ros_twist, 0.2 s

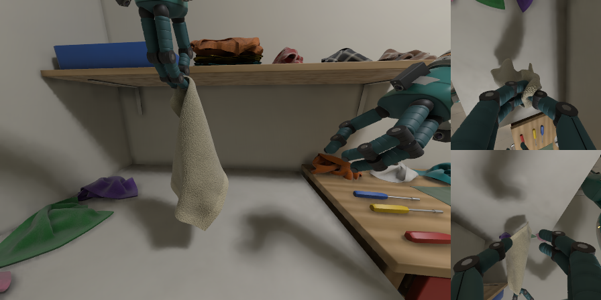R 441 -175 1010, 4 71 -70, -100 5 0, 40, tips 0 -29 145, 12 28 147, -12 28 147. L 497 105 1126, 32 -1 -95, 92 -24 32, 0, tips 0 7 146, 12 -3 146, -12 -6 147. Base. Head 3 17. Camera 202 5 1084, 95 5 -30, 5 -100 0

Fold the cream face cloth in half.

right_twist: {linear: {x: 0.000, y: 0.032, z: -0.003}, angular: {x: 0.05, y: -0.04, z: 0.00}}
right_gripper: {position: 0.040}
right_thumb: {thumb_x: 0.000, thumb_y: 0.000, thumb_z: 0.000}
right_index: {index_x: 0.000, index_y: 0.000, index_z: 0.000}
right_middle: {middle_x: 0.000, middle_y: 0.000, middle_z: 0.000}
left_twist: {linear: {x: 0.005, y: 0.009, z: -0.007}, angular: {x: 0.21, y: 0.02, z: -0.62}}
left_gripper: {position: 0.000}
left_thumb: {thumb_x: 0.000, thumb_y: 0.000, thumb_z: 0.000}
left_index: {index_x: 0.000, index_y: 0.000, index_z: 0.000}
left_middle: {middle_x: 0.000, middle_y: 0.000, middle_z: 0.000}
cmd_vel: {linear: {x: 0.000, y: 0.000}, angular: {z: 0.00}}
head: {pan: 0.00, tilt: 0.00}
